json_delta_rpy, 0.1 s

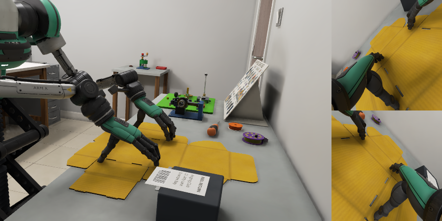R 578 -103 8, 6 2 -100, 96 27 7, 96, tips 15 -29 114, 21 122 114, 4 122 115, -13 123 112, -28 118 92. L 574 108 9, 7 -2 -100, -97 25 -7, 96, tips 14 29 113, 21 -121 114, 4 -122 115, -12 -123 112, -29 -119 90. Base. Camera 818 -753 344, -21 94 -26, 97 24 8

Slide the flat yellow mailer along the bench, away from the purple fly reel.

{"right": {"position": {"x": -11.2, "y": -0.2, "z": -0.5}, "rotation": {"roll": -0.1, "pitch": 0.2, "yaw": -0.3}}, "left": {"position": {"x": -10.2, "y": 0.0, "z": -0.5}, "rotation": {"roll": 0.1, "pitch": 0.0, "yaw": -0.4}}}
